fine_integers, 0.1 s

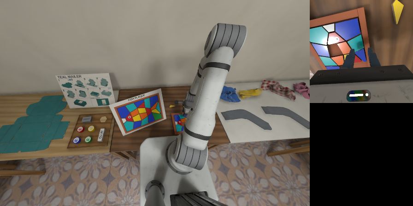R 388 -128 63, -1 0 -100, 99 -11 -1, 34. Base. Camera -5 144 820, 56 -4 -83, -8 -100 0
38779,-12762,6269,-23433,-20879,84,3361,0,0,0

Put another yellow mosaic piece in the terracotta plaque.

43633,-9416,6264,-21787,-22664,16,3361,8,0,-1
